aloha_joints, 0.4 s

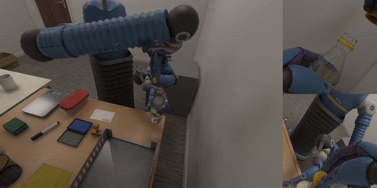R joints 110 19 -85 72 131 -111 -101, 756 -13 310, 5 -1 -100, -97 25 -6, 27, tips 15 21 144, 24 64 142, 6 62 142, -9 36 58. L joints 49 21 -52 119 -21 -79 138, 781 -28 159, 78 -58 -22, -60 -80 -3, 45, tips 14 -2 145, 22 -67 142, 6 -58 143, -11 -69 138. Torso joints 238. Camera 1141 -299 609, -68 37 -63, 47 88 2
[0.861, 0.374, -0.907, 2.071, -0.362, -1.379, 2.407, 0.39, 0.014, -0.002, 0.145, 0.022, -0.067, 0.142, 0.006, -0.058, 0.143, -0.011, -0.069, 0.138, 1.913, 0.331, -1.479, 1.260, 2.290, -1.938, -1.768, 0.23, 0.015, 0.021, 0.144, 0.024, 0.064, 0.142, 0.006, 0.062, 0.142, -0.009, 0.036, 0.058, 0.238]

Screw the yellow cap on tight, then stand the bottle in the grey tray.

[0.864, 0.373, -0.906, 2.073, -0.357, -1.386, 2.400, 0.26, 0.016, -0.009, 0.146, 0.022, -0.061, 0.141, 0.005, -0.056, 0.142, -0.011, -0.067, 0.137, 1.930, 0.304, -1.559, 1.242, 2.288, -1.904, -1.885, 0.10, 0.015, 0.033, 0.145, 0.023, 0.058, 0.140, 0.006, 0.057, 0.140, -0.009, 0.035, 0.058, 0.236]
